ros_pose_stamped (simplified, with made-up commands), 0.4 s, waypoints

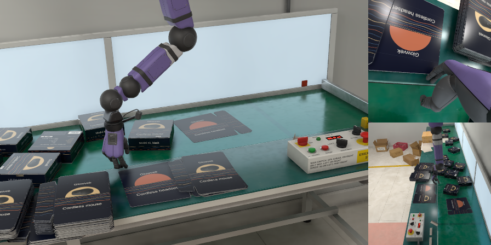R -147 -60 34, 17 57 -80, -23 -77 -60, 40, tips 15 20 122, 24 75 123, 6 75 123, -9 31 79, -18 32 70. Base. Camera 25 -1637 822, 3 92 -39, 100 -5 -5
pose: {position: {x: -0.1473, y: -0.0601, z: 0.0337}, orientation: {x: -0.939, y: 0.139, z: -0.045, w: 0.312}}
gripper: {position: 0.0403}
thumb: {thumb_x: 0.0152, thumb_y: 0.0198, thumb_z: 0.1221}
index: {index_x: 0.0236, index_y: 0.0752, index_z: 0.1229}
middle: {middle_x: 0.0063, middle_y: 0.0748, middle_z: 0.1227}
ring: {ring_x: -0.0089, ring_y: 0.0314, ring_z: 0.0785}
little: {little_x: -0.0183, little_y: 0.0320, little_z: 0.0701}
base: {forward: 0.0000, left: 0.0000, turn_left: 0.000}

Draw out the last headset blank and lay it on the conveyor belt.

pose: {position: {x: -0.1453, y: -0.0602, z: 0.0237}, orientation: {x: -0.938, y: 0.136, z: -0.048, w: 0.315}}
gripper: {position: 0.0404}
thumb: {thumb_x: 0.0154, thumb_y: 0.0205, thumb_z: 0.1221}
index: {index_x: 0.0240, index_y: 0.0757, index_z: 0.1233}
middle: {middle_x: 0.0063, middle_y: 0.0751, middle_z: 0.1229}
ring: {ring_x: -0.0092, ring_y: 0.0316, ring_z: 0.0780}
little: {little_x: -0.0180, little_y: 0.0322, little_z: 0.0706}
base: {forward: 0.0000, left: 0.0003, turn_left: -0.001}
